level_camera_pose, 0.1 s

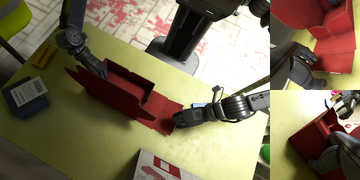R -101 707 319, -2 98 -21, 93 -6 -37, 7, tips 13 33 103, 18 53 105, 4 52 105, -10 52 101, -23 50 92. L 238 671 135, -10 99 3, 98 9 18, 44, tips 12 -11 105, 17 -67 106, 4 -68 106, -11 -68 102, -23 -70 92. Base. Camera 730, 7 94 34, 100 -8 0
R475677330498598479593494463007t500500500i500500500m500500500r500500500l500500500 L559668284490599503598509518044t500500500i500500500m500500500r500500500l500500500 B500500500

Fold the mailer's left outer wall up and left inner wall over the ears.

R475677330498598479593494463001t501512496i499488496m500494497r500499500 L565671280490599510593506537045
